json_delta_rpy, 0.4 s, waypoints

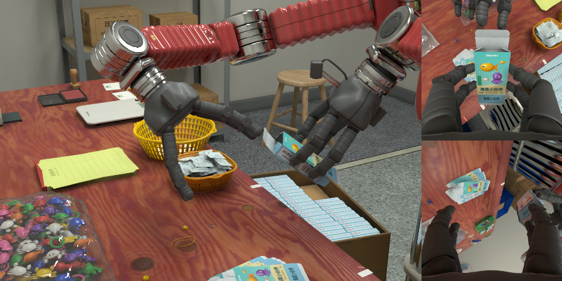R 565 -101 192, -47 56 -68, -84 -6 53, 126, tips 18 -74 147, 18 74 147, -18 74 147, -18 -74 147. L 431 -54 193, 47 -33 -82, -57 -82 0, 52, tips 18 34 146, 18 -34 147, -18 -34 147, -18 34 146. Camera 911 577 541, -41 -83 -38, -90 44 -1

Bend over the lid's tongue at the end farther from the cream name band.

{"right": {"position": {"x": -2.3, "y": 2.5, "z": 0.7}, "rotation": {"roll": -1.9, "pitch": -3.1, "yaw": 0.0}, "middle": {"middle_x": 0.0, "middle_y": -0.1, "middle_z": 0.0}}, "left": {"position": {"x": -0.2, "y": -0.2, "z": 0.1}, "grip": 0.30, "thumb": {"thumb_x": 0.0, "thumb_y": -5.4, "thumb_z": -0.9}, "index": {"index_x": 0.0, "index_y": 7.9, "index_z": -1.1}, "middle": {"middle_x": 0.0, "middle_y": 8.1, "middle_z": -1.1}, "ring": {"ring_x": 0.0, "ring_y": -8.5, "ring_z": -1.6}}}
